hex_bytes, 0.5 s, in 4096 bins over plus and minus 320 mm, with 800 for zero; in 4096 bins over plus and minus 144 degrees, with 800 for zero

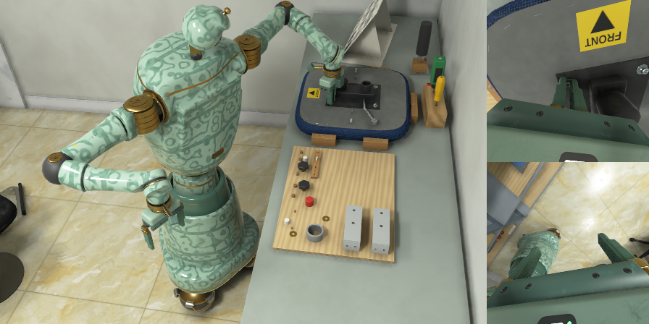R -309 1257 1120, -1 100 1, -69 0 -73, 110. L 267 1289 1812, 1 100 0, 59 0 81, 9. Base. Camera 1367, -4 66 75, 100 6 0

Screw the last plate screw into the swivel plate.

8008008008008008000007FC7F87C97FE7FF800CE6800800800
